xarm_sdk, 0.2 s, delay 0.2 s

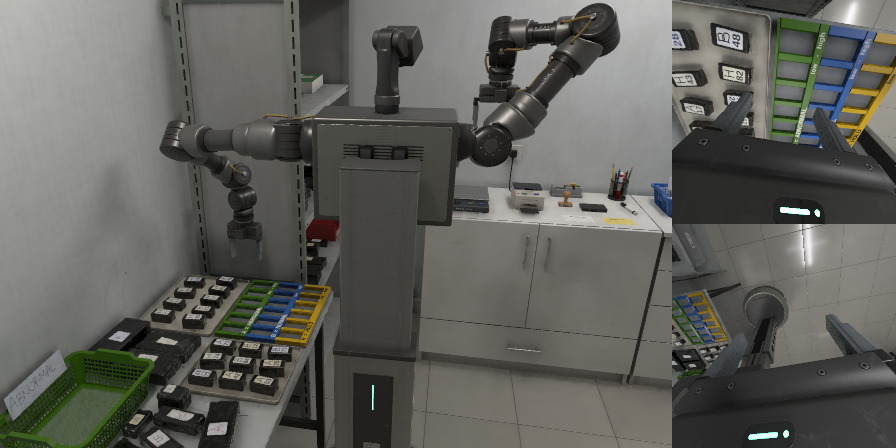R 339 -307 1388, 0 0 -100, 0 -100 0, 110. L 297 489 927, 0 0 -100, -15 -99 0, 86. Base. Camera -1336 -99 1729, 91 15 -37, 16 -99 -1
right.set_servo_cartesian([339.2, -307.1, 1388.4, -180.0, 0.0, -0.1])
right.set_gripper_position(850)
left.set_servo_cartesian([296.9, 489.3, 926.6, -179.9, 0.3, -8.7])
left.set_gripper_position(665)
base.move(0.0, 0.0, 0.0)

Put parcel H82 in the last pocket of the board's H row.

right.set_servo_cartesian([338.9, -306.6, 1388.6, -180.0, 0.0, -0.1])
left.set_servo_cartesian([297.4, 537.0, 878.9, -179.9, 0.3, -8.2])
